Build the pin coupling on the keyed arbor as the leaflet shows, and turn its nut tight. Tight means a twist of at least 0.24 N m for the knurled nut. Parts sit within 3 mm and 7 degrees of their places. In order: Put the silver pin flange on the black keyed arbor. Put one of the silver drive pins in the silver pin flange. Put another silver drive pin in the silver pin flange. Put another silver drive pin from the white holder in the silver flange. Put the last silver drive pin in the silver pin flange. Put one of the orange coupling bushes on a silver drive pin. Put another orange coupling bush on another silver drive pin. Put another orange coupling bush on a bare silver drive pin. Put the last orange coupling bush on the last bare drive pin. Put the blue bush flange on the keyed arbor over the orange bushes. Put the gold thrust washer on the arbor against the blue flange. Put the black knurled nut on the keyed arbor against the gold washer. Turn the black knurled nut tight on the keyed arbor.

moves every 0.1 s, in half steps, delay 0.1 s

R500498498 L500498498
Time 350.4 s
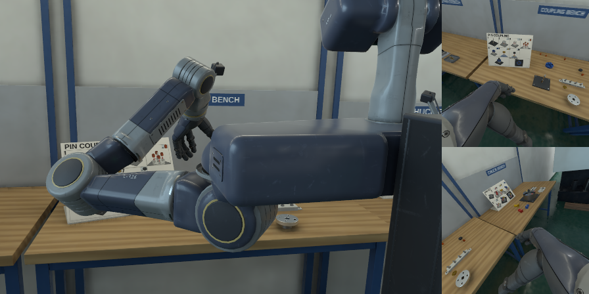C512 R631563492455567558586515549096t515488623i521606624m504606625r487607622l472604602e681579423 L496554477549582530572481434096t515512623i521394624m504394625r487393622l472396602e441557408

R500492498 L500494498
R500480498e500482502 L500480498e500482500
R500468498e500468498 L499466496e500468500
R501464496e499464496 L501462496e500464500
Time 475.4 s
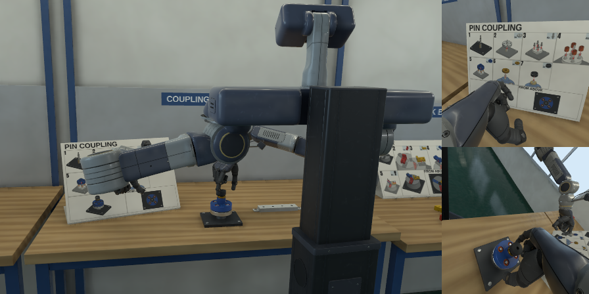C512 R511612577500600500432500427044t515509624i516594625m506544574r490540566l479539560e598575574 L428613567531584545583500444027t516482606i516424608m506457574r490460566l478461560e439562451

Ri498487500
Ri499485500
Ri499484500
Ri500483500
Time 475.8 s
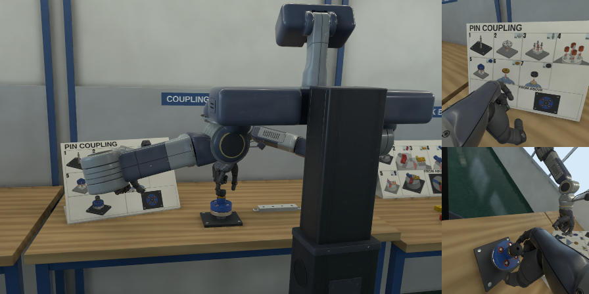C512 R511612576500600500432500427044t515509624i514592624m506544574r490540566l479539560e598575574 L428613567531584545583500444027t516482606i516424608m506457574r490460566l478461560e439562451

Ri500482500
Ri501481500
R500498512i501480500
R487498519i501479500
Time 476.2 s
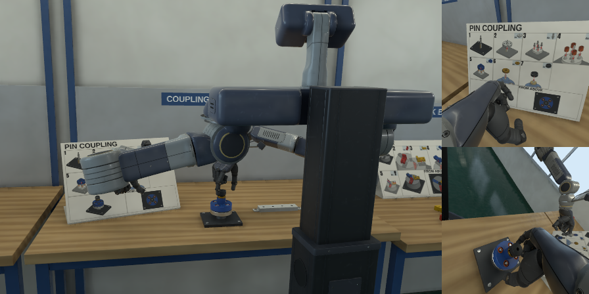C512 R511612576500600500432500427043t515509624i514591625m506544574r490540566l479539560e598575574 L428613567531584545583500444027t516482606i516424608m506457574r490460566l478461560e439562451

R493498532i501479500
R522500545i502480499
R543500535e524492508
R545498500
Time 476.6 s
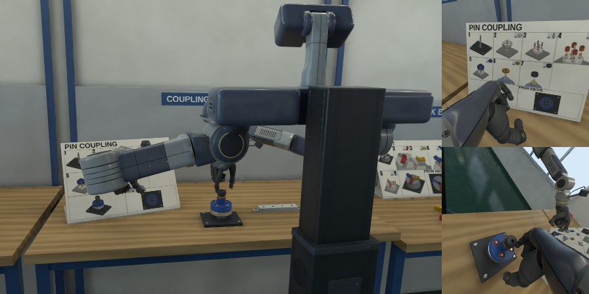C512 R511612583499600500431500428036t515509624i513577625m506543574r490540566l479539560e595573574 L428614568531584545583499444027t516482606i516424608m506457574r490460566l478461560e439562451

R534498476i501500500
R530498474i499512501
R516500475i499514501
R487500464i499510500
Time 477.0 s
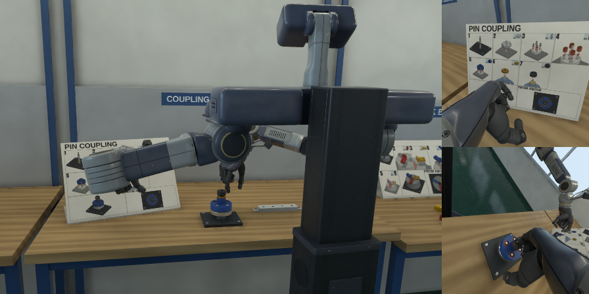C512 R518612580499600501431500428036t515509624i515577625m506543574r490540566l479539560e603575574 L429613567531584545583500444027t516482606i516424608m506457574r490460566l478461560e440562450

R468500467i500507500
R464498494i499512500
R467498510i497513500
R461500497i495509500
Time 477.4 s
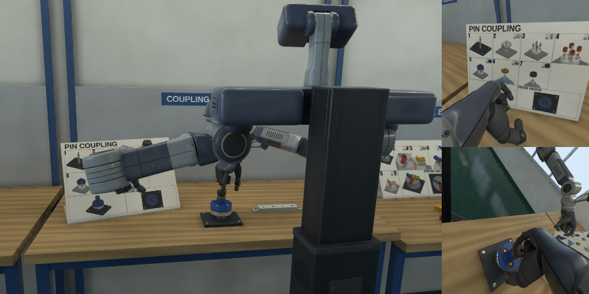C512 R513612575500600500432500427040t515509624i519586625m506544574r490540566l479539560e600576574 L429613567531584545583500444027t516482606i516424608m506457574r490460566l478461560e440562451

R466500482i497501500
R482498481i499497500
R496496489i500495500
hold
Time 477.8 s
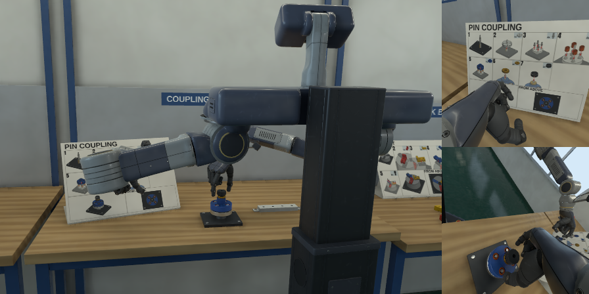C512 R507612573500600500431500428041t515509624i514587625m506544574r490540566l479539560e595575573 L428614568531584545583500444027t516482606i516424608m506457574r490460566l478461560e439562451

Ri501498500
R502500498
hold
R502500500t500507500i500493500
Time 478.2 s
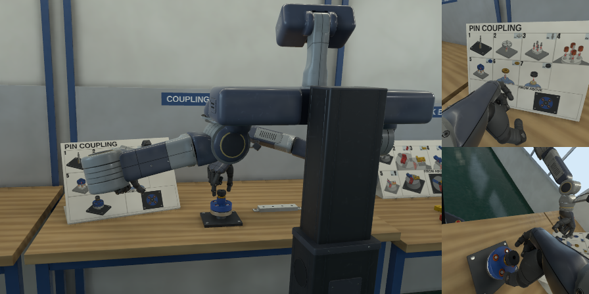C512 R507612572500600500431500428040t515509624i515585625m506544574r490540566l479539560e595575573 L428613567531584545583500444027t516482606i516424608m506457574r490460566l478461560e440562450

R504502499498500502500t500511500i500488500
R504504499t500511500i500488500
Rt500510500i500488500
Rt500509500i500489500
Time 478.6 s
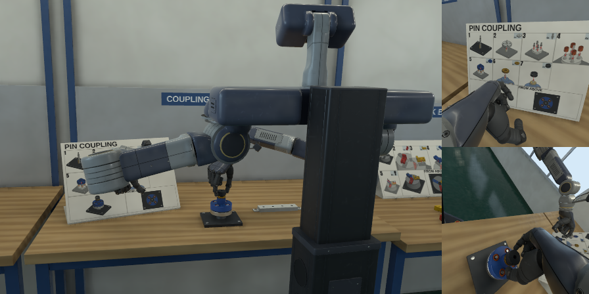C512 R507613573499600500431499428023t515520624i515572625m506543574r490540566l479539560e595576573 L428613567531584545583500444027t516482606i516424608m506457574r490460566l478461560e440562450

Rt501510500i500498500
Rt501505499i501492498m500500499r500500499l500500499
Rt502518494i503479493m500500497r500500497l500500498
Rt503529488i505467486l501500497
Rt503531488i506467486m500500497r500500497
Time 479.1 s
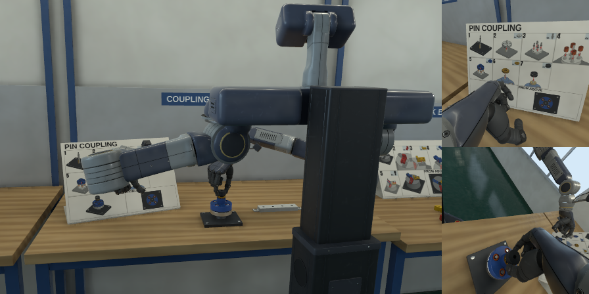C512 R507613573499600500431499428016t515525624i515568625m506544573r490540565l478539559e595576573 L428613567531584545583500444027t516482606i516424608m506457574r490460566l478461560e440562450

Rt503533487i505465485m500500497r500500497l501501497
Rm500500497r500500497
Rt505533487m500500497r500500497l500500498
Rm500500497r500501497l500500498
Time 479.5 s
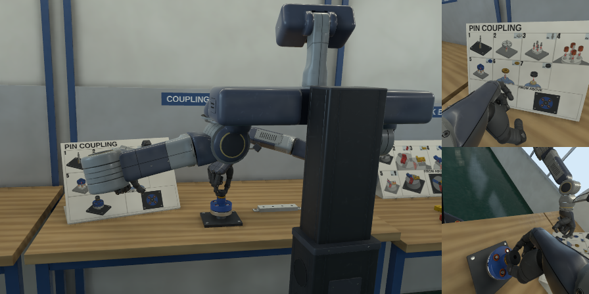C512 R507613572499600500431499428015t514525624i515567625m506544569r490540561l479540555e595576573 L428613567531584545583500444027t516482606i516424608m506457574r490460566l478461560e440562450

hold
R502498500498514500500t505532488i506466486m500500497r500501497l500501498e513498502
R504498499500542500500
R504498499500562500500t505531489i506468487m500501498r500501498l500501498
